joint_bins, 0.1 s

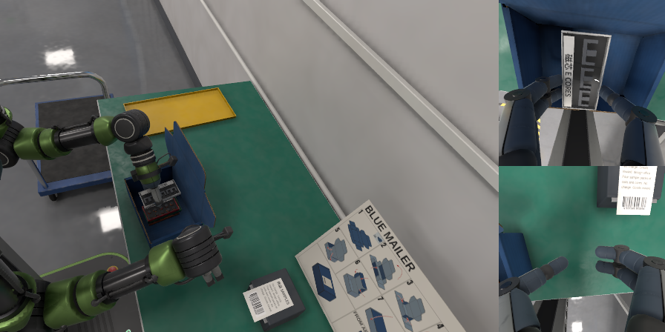R joints 11 -12 130 37 -108 87, 410 -232 136, 25 -13 -96, 1 -99 13, 36, tips 0 -27 129, 12 26 131, -12 26 131. L joints -24 -14 127 33 -89 122, 352 40 108, 7 0 -100, 6 -100 0, 51, tips 0 33 145, 12 -35 146, -12 -35 146. Torso joints 646. Base. Camera 251 -494 913, 40 50 -76, 88 -45 16

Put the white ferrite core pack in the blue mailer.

128 128 128 128 128 128 73 128 128 128 128 128 128 128 128 128 127 129 121 130 132 125 73 128 128 128 128 128 128 128 128 128 128 128 128 128
